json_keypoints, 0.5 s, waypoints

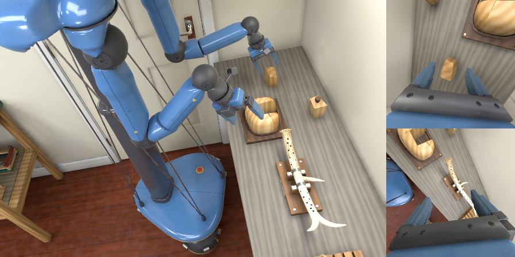R 413 -151 333, 47 10 -88, 88 -15 46, 94. L 477 311 143, 33 -2 -94, -90 -30 -31, 72. Base. Camera 480 -820 1130, -23 60 -77, 97 15 -17
{"right": {"points": [356.5, -162.6, 437.9, 363.4, -142.0, 306.8, 463.3, -159.3, 358.9]}, "left": {"points": [437.3, 313.1, 256.1, 435.0, 297.3, 128.5, 518.4, 325.2, 157.0]}, "base": [0.0, 0.0, 0.000]}

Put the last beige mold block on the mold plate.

{"right": {"points": [358.0, -161.6, 438.0, 363.6, -142.0, 306.7, 464.1, -158.9, 358.0]}, "left": {"points": [477.8, 378.1, 223.6, 443.4, 346.8, 103.7, 530.2, 378.7, 106.1]}, "base": [-0.2, 0.4, 0.000]}
